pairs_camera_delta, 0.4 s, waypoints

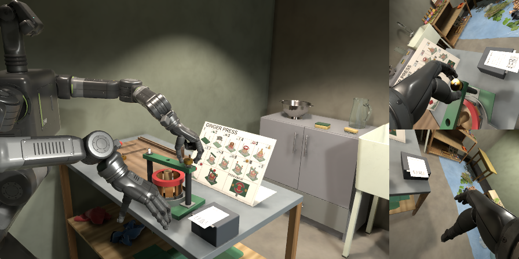R -129 228 799, -1 96 28, 100 2 -4, 96, tips 15 -12 123, 21 106 124, 4 106 125, -13 107 122, -28 104 102. L -23 109 1142, -1 96 28, -99 2 -13, 36, tips 14 -22 125, 24 -73 125, 7 -73 125, -10 -40 66, -22 -39 59. Base. Camera 1434, 1 -96 -28

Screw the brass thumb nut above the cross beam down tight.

R: position x=+0 y=+1 z=-1 rotation rx=+0.1 ry=+0.0 rz=+0.0 thumb thumb_x=+0 thumb_y=+0 thumb_z=+0 | L: position x=+0 y=+0 z=+0 rotation rx=+0.6 ry=-31.7 rz=-9.6 grip=+1 thumb thumb_x=+0 thumb_y=+2 thumb_z=+0 index index_x=+0 index_y=+0 index_z=+0 middle middle_x=+0 middle_y=+0 middle_z=+0 little little_x=+0 little_y=+0 little_z=+0 | base forward=+0 left=+0 turn_left=+0.0
